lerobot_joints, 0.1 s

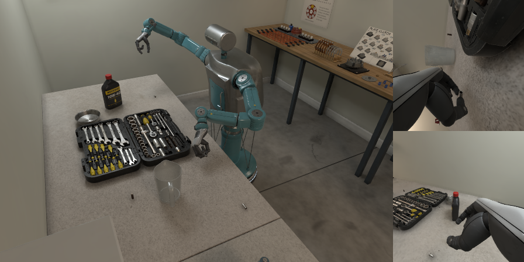R joints 143 76 -100 81 125 -77 18, 520 -393 1141, -5 62 -78, 100 8 0, 21, tips 15 22 124, 15 72 125, 6 44 74. L joints 71 70 -60 111 24 -103 44, 506 520 888, -25 60 -76, -89 -45 -7, 1, tips 17 -34 107, 19 -56 108, 7 -43 68. Torso joints 192. Base. Camera 1024 1474 1807, -36 -74 -57, -90 43 1
{"right_j1.pos": 142.9, "right_j2.pos": 76.4, "right_j3.pos": -100.0, "right_j4.pos": 81.2, "right_j5.pos": 125.1, "right_j6.pos": -77.2, "right_j7.pos": 18.4, "right_grip.pos": 21, "right_thumb_x.pos": 15.2, "right_thumb_y.pos": 22.0, "right_thumb_z.pos": 124.0, "right_index_x.pos": 15.0, "right_index_y.pos": 71.6, "right_index_z.pos": 125.3, "right_middle_x.pos": 6.5, "right_middle_y.pos": 43.7, "right_middle_z.pos": 73.7, "left_j1.pos": 70.9, "left_j2.pos": 69.6, "left_j3.pos": -60.2, "left_j4.pos": 110.8, "left_j5.pos": 24.2, "left_j6.pos": -103.2, "left_j7.pos": 43.9, "left_grip.pos": 1, "left_thumb_x.pos": 17.4, "left_thumb_y.pos": -33.9, "left_thumb_z.pos": 106.6, "left_index_x.pos": 18.6, "left_index_y.pos": -55.9, "left_index_z.pos": 108.0, "left_middle_x.pos": 6.6, "left_middle_y.pos": -43.5, "left_middle_z.pos": 67.6, "t1.pos": 191.7, "forward.pos": 0.0, "left.pos": 0.0, "turn_left.pos": 0.0}

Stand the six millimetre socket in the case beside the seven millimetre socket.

{"right_j1.pos": 142.8, "right_j2.pos": 76.4, "right_j3.pos": -100.0, "right_j4.pos": 81.2, "right_j5.pos": 125.1, "right_j6.pos": -77.2, "right_j7.pos": 18.4, "right_grip.pos": 21, "right_thumb_x.pos": 15.5, "right_thumb_y.pos": 22.2, "right_thumb_z.pos": 124.0, "right_index_x.pos": 15.5, "right_index_y.pos": 70.9, "right_index_z.pos": 125.3, "right_middle_x.pos": 6.5, "right_middle_y.pos": 43.8, "right_middle_z.pos": 74.0, "left_j1.pos": 70.1, "left_j2.pos": 73.9, "left_j3.pos": -56.5, "left_j4.pos": 110.0, "left_j5.pos": 30.9, "left_j6.pos": -93.2, "left_j7.pos": 43.2, "left_grip.pos": 1, "left_thumb_x.pos": 17.1, "left_thumb_y.pos": -35.2, "left_thumb_z.pos": 106.0, "left_index_x.pos": 19.0, "left_index_y.pos": -53.1, "left_index_z.pos": 106.7, "left_middle_x.pos": 6.5, "left_middle_y.pos": -43.5, "left_middle_z.pos": 67.5, "t1.pos": 191.8, "forward.pos": 0.1, "left.pos": 0.2, "turn_left.pos": 0.0}
